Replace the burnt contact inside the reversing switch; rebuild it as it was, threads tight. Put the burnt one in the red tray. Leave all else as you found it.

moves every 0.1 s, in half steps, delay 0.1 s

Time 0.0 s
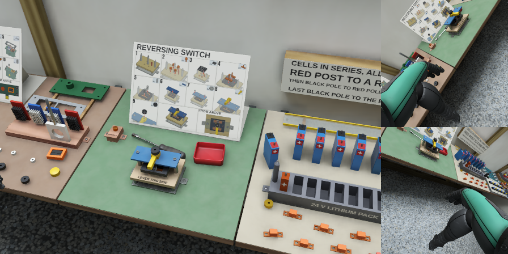C543 R409713349500600500569500572096t515488623i521606624m504606625r487607622l472604602e418706261 L345719421500600500432500427096t515512623i521394624m504394625r487393622l472396602e256715411

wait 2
B503499500
B507498500
B511496500
B514495500
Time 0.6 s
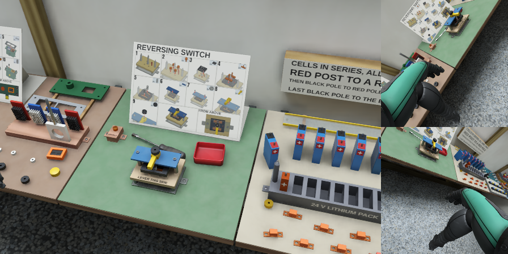C543 R410712349500600500569500572096t515488623i521606624m504606625r487607622l472604602e419706262 L346718421500600500432500427096t515512623i521394624m504394625r487393622l472396602e257715412

B517494501
B521493501
B524491501
B526490500
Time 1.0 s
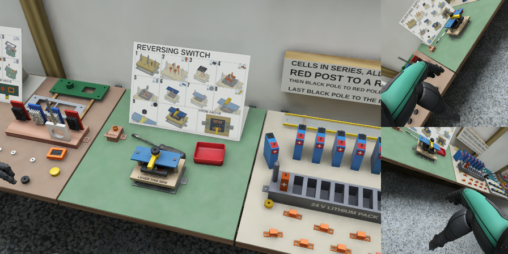C543 R417712353500600500569500572096t515488623i521606624m504606625r487607622l472604602e426706266 L353719425500600500432500427096t515512623i521394624m504394625r487393622l472396602e263715415

B529490500
B532489500
B534488501
B536487501
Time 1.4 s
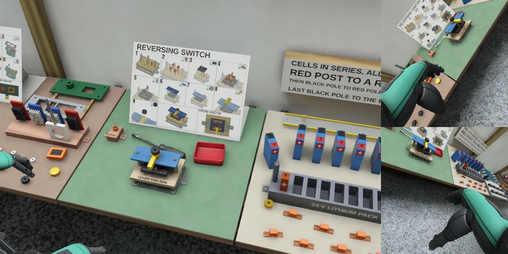C543 R428713358500600500569500572096t515488623i521606624m504606625r487607622l472604602e437706271 L363719430500600500432500427096t515512623i521394624m504394625r487393622l472396602e274715421

B538487501
B540486501
B541485501
B543485501
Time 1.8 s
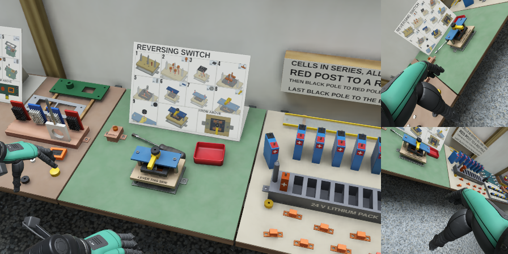C543 R444713368500600500569500572096t515488623i521606624m504606625r487607622l472604602e452706279 L380719439500600500432500426096t515512623i521394624m504394625r487393622l472396602e289715428

B544485501
B544485501
B544484500
B544484500
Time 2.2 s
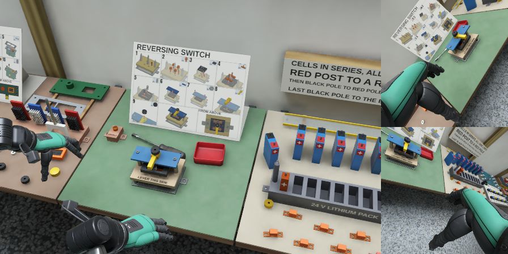C543 R461713377500600500569500573096t515488623i521606624m504606625r487607622l472604602e469706288 L397719448500600500432500426096t515512623i521394624m504394625r487393622l472396602e305715437

B544484501
B544485501
B543485501
B542486501
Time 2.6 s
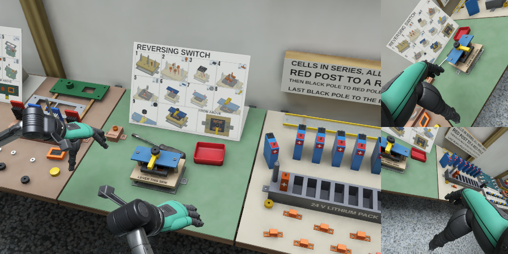C543 R476713385500600500569500573096t515488623i521606624m504606625r487607622l472604602e486706297 L412719456500600500433500426096t515512623i521394624m504394625r487393622l472396602e322715446

B540486501
B539486501
B537487501
B535488501
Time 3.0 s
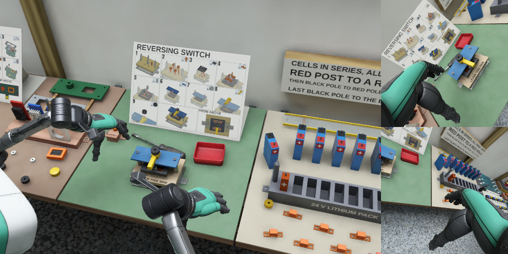C543 R494713394500600500568500573096t515488623i521606624m504606625r487607622l472604602e502706306 L429719465500600500433500426096t515512623i521394624m504394625r487393622l472396602e338715454

B532489500
B530489500
B527490500
B524491501
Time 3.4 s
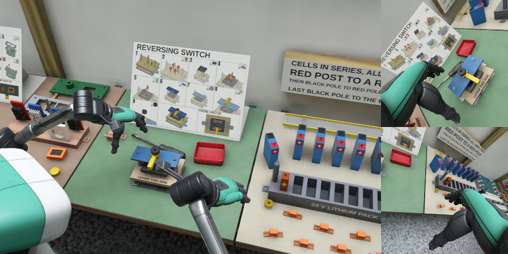C543 R505713401500600499568500573096t515488623i521606624m504606625r487607622l472604602e515706313 L440719472500600500433500426096t515512623i521394624m504394625r487393622l472396602e351715461

B521493501
B518494500
B515495500
B512496500
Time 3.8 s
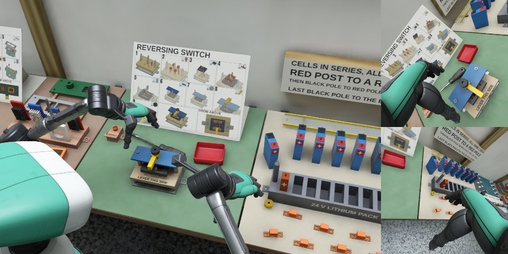C543 R514713406500600499568500573096t515488623i521606624m504606625r487607622l472604602e524706318 L449719476500600500433500426096t515512623i521394624m504394625r487393622l472396602e359715465

L498498498 B508497500
B504498500
hold
hold
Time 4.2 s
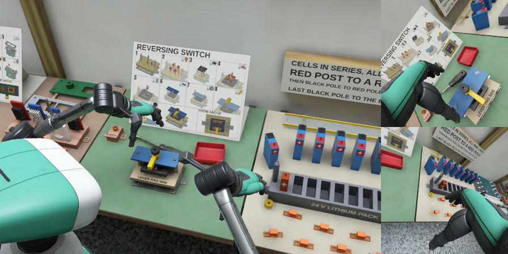C543 R517713407500600499568501573096t515488623i521606624m504606625r487607622l472604602e527706320 L452719478500600500433500426096t515512623i521394624m504394625r487393622l472396602e362715467

hold
hold
hold
hold
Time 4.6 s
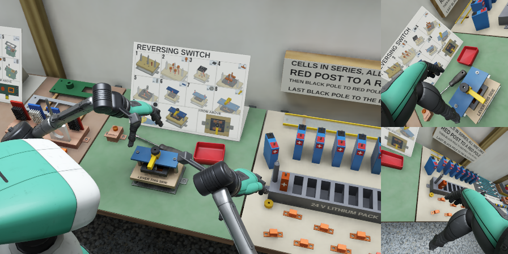C543 R517713407500600500568500573096t515488623i521606624m504606625r487607622l472604602e527706320 L451719478500600500433500426096t515512623i521394624m504394625r487393622l472396602e362715467

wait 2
Li499500500m500505500r500501500
Li497500500m500529496r500518501l500505503
Li496500500m501553477r501547490l503533506
Li495500500m502552460r502562461l507560489
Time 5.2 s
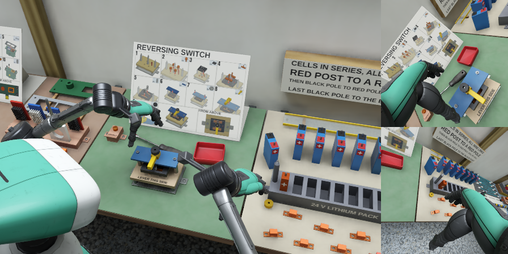C543 R517713407500600500568500573096t515488623i521606624m504606625r487607622l472604602e527706320 L451719478500600500433500426096t515512623i520394624m504398625r487394622l472396602e362715467

Lm502530456r502543450l507556460
Lm501510472r501516458l502528455
Lm500501489r501502481l501505473
Lm500500497l501499492
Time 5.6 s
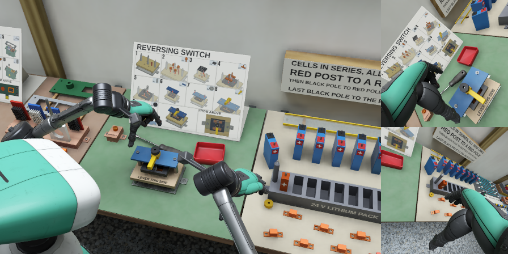C543 R517713407500600500568500573096t515488623i521606624m504606625r487607622l472604602e527706320 L451719478500600500433500426072t515512623i515395624m506456577r490459573l479462571e362715467

Lr500500498l501500498
Lr500500499l501500498
Ll500500498
Ll500500498
hold
Li500502501l500499498
R504500499 L502496498500504500500t500494502i500512502
